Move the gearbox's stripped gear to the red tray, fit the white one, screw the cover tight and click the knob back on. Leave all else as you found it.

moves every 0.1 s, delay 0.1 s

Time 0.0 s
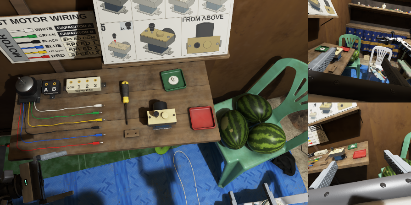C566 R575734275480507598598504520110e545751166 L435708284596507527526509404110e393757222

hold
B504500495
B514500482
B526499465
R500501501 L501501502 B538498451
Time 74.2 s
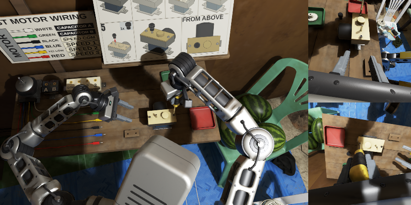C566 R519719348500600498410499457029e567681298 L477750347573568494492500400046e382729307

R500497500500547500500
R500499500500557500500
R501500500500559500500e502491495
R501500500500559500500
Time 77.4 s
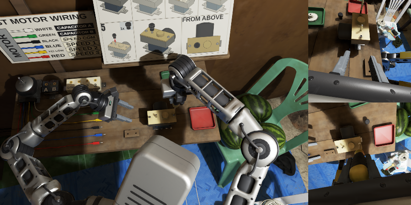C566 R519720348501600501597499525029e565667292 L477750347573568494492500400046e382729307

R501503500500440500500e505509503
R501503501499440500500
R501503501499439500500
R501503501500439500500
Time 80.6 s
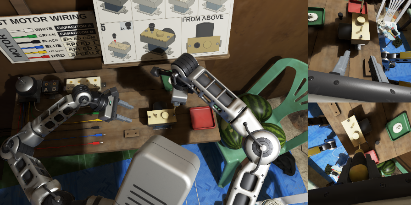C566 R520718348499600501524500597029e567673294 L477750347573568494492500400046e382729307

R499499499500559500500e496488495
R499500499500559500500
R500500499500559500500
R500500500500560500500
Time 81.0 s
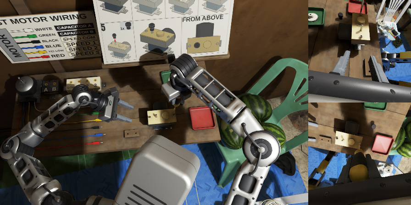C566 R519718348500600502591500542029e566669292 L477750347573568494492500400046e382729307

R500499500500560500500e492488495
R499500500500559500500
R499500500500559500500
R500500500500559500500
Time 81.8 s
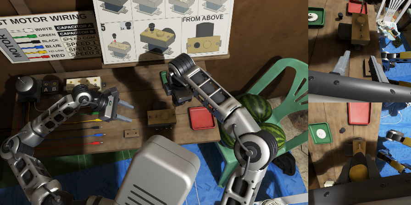C566 R519718348501600500527500404029e559660288 L477750347573568494492500400046e382729307

R500505500500477500500
R500503500500453500500
R501503500499442500500
R501503500499439500500
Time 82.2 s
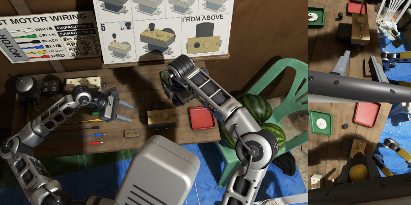C566 R519719348502600501564500423029e560661289 L477750347573568494492500400046e382729307

R501503500500439500500e509510504
R501503500500440500500
R501503500500440500500
R501503500499440500500
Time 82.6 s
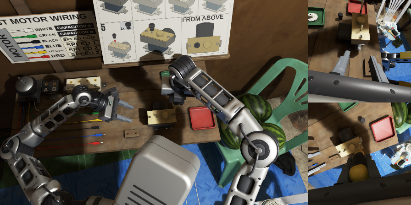C566 R519719348501600502600499502029e564666291 L477750347573568494492500400046e382729307

R501503501499439500500
R501503501499439500500e504511504
R501503501500440500500
R501503500500440500500
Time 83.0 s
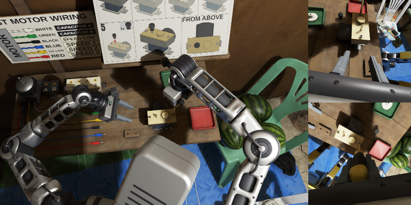C566 R519719348499600501560500580029e566671293 L477750347573568494492500400046e382729307

R501503501500440500500
R501503501499440500500
R500503501500439500500e500508504
R499503501500439500500
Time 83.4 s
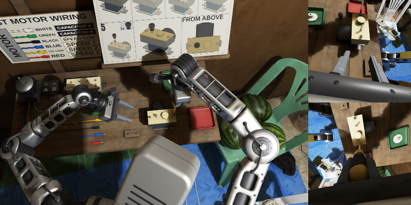C566 R519719348499600500475500597029e568675295 L477750347573568494492500400046e382729307

R499503501500440500500
R500503501500440500500
R500503500500440500500
R500503500500439500500
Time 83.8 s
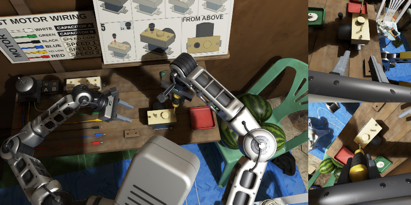C566 R519719348499600499409500541029e567678296 L477750347573568494492500400046e382729307

R500503500500439500500e500505502
R500503500500444500500
R500503500500465500500
R500503500499487500500
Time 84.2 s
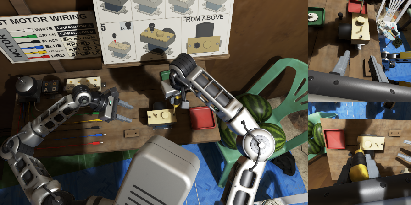C566 R519719348500600499408500461029e567681297 L477750347573568494492500400046e382729307

hold
R500503500500499500500
hold
hold
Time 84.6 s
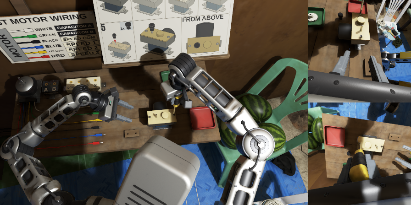C566 R519719348500600499410500456029e567681298 L477750347573568494492500400046e382729307

R501495500
R505487499501501500500
R523484495506508500500
R544487491511516500500 L502499500500499500500
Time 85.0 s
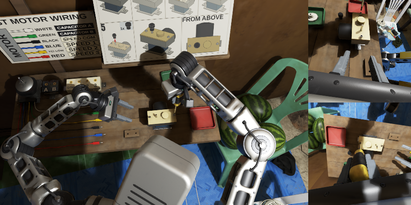C566 R521716348500600501409501458029e567680297 L477750347573568494492500400046e382729307

R556492489514519501500 L513498500500496502500
R558496488514519501500 L525496499500491505500
R558500487514520500500e547505458 L534495499499488507500
R558503487514520500500e542508456 L539493500499486508500
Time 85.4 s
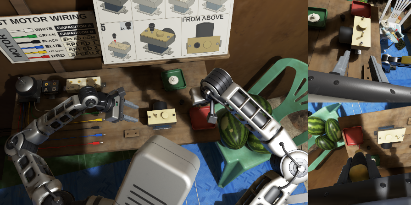C566 R545713343503598521401506486029e588680283 L484749347570572500501499400046e385729310

R558504487514520500500e537512455 L541493500499485508500
R557503487514519500500 L540493499499484508500
R549502489512517500500 L534494499499486507500
R538502492509513500500 L526495499500490505500
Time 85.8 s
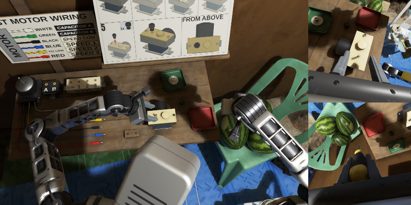C566 R570715337512591540402505517029e605685263 L502746346559580513523499403046e401726321

R520501496505507500500 L513498500500495503500
R506500498 L504499500500498501500
hold
hold
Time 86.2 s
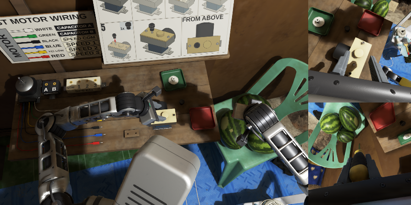C566 R577715335516588544404504526029e609689255 L507745346555582517530500405046e410724325

L503506501
L505512502
L508516503
L509517503
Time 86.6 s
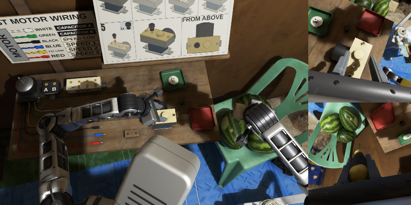C566 R577715335516588544404504526029e609688255 L508748347555582517530500404046e410725325

L508516502
L506512502500501500500
L503506501
L500502500500500500500
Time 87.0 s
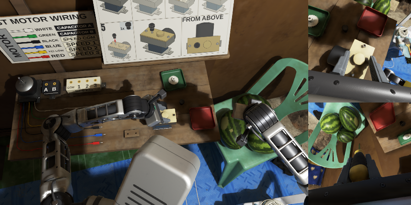C566 R577715335516588544404504526029e609688255 L511754348555582517529500404046e413728325

hold
hold
L500500501500500500460
L500500500500500500460
L500500500500500500472
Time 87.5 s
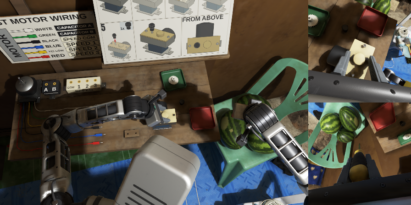C566 R577715335516588544404504526029e609688255 L511754348555582517529500404028e413728325

hold
L500499500
L500496500
L500491500
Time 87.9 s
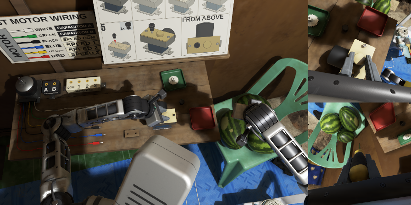C566 R577715335516588544404504526029e609688255 L511754348555582517529500404026e413728325

L500483500
L499477499
L489478495
L477484490
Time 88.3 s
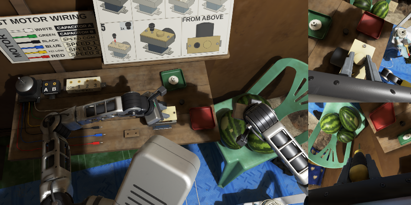C566 R577715335516588544404504526029e609688255 L511746347555582517529500404026e413725326

L466491486
L459498483
L456502483
L457504483
